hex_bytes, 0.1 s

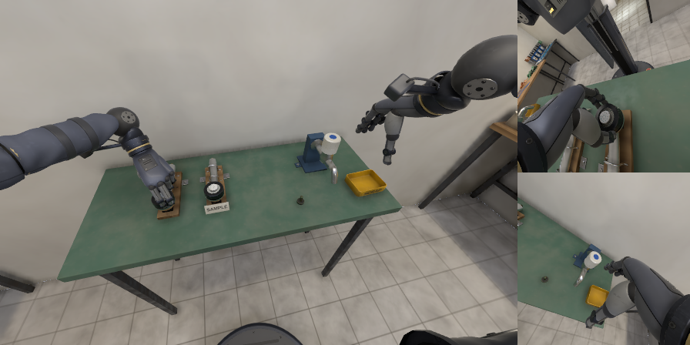R 270 284 372, 0 100 0, -12 0 99, 96, tips 15 -12 123, 21 106 124, 4 106 125, -13 107 122, -28 104 102. L -284 465 352, 1 100 0, -67 0 74, 53, tips 14 -12 124, 24 -80 126, 6 -79 126, -10 -42 56, -22 -41 51. Base. Camera 1389, 0 72 70, 100 0 0

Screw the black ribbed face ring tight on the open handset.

8008008008008008000008008008008008008008008008008008008008008008008037F98028067FAA8D9B3800800800800800800800800800800800800800800800800800800
